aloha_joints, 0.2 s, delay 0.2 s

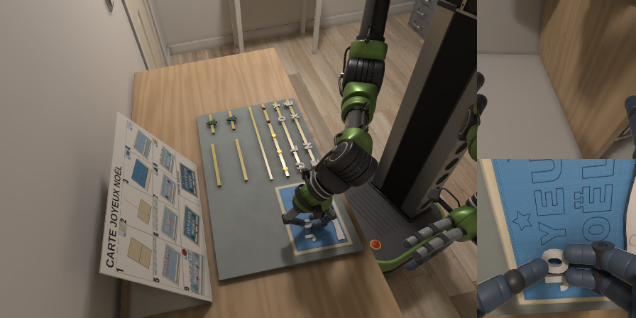R joints -43 35 67 -36 -82 -119, 580 159 31, 2 -1 -100, -95 32 -2, 12, tips 0 -15 129, 12 14 130, -12 14 131. L joints 35 -10 134 18 -99 -31, 492 371 143, 94 -5 -34, -34 2 -94, 126, tips 0 75 145, 12 -74 147, -12 -74 147. Torso joints 611. Base. Camera 869 469 776, -25 -61 -76, -88 47 -9
[0.614, -0.181, 2.345, 0.318, -1.729, -0.543, 1.00, 0.000, 0.075, 0.145, 0.012, -0.074, 0.147, -0.012, -0.074, 0.147, -0.757, 0.609, 1.178, -0.631, -1.431, -2.085, 0.10, 0.000, -0.015, 0.129, 0.012, 0.014, 0.130, -0.012, 0.014, 0.131, 0.611, 0.000, 0.000, 0.000]

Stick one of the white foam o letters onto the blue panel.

[0.614, -0.181, 2.345, 0.319, -1.729, -0.544, 1.00, 0.000, 0.075, 0.145, 0.012, -0.074, 0.147, -0.012, -0.074, 0.147, -0.763, 0.631, 1.129, -0.644, -1.413, -2.055, 0.00, 0.000, -0.013, 0.129, 0.012, 0.012, 0.130, -0.012, 0.011, 0.129, 0.611, 0.000, 0.000, 0.000]
